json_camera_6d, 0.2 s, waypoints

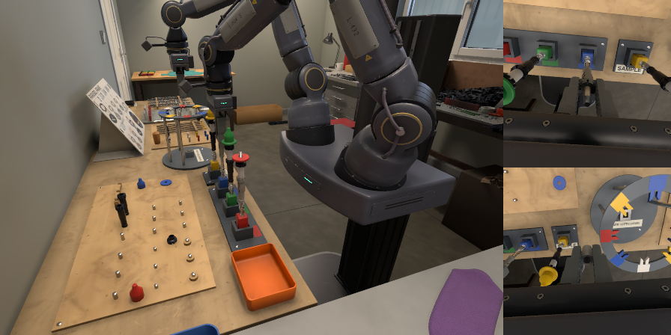R -227 -244 890, 0 90 44, -32 -42 85, 14. L -87 -89 770, 0 89 45, -32 -43 85, 21. Base. Camera 1230, 0 -89 -45
{"right": {"position": [-0.227, -0.244, 0.890], "rotation": [-0.946, 0.148, -0.288, -0.324, -0.420, 0.848], "gripper": 0.014}, "left": {"position": [-0.087, -0.089, 0.770], "rotation": [-0.947, 0.142, -0.287, -0.320, -0.428, 0.845], "gripper": 0.021}, "base": [0.000, 0.000, 0.000]}

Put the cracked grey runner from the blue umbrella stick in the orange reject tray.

{"right": {"position": [-0.227, -0.244, 0.890], "rotation": [-0.946, 0.148, -0.288, -0.324, -0.420, 0.848], "gripper": 0.010}, "left": {"position": [-0.087, -0.130, 0.749], "rotation": [-0.947, 0.146, -0.285, -0.321, -0.424, 0.847], "gripper": 0.016}, "base": [0.000, 0.000, 0.000]}
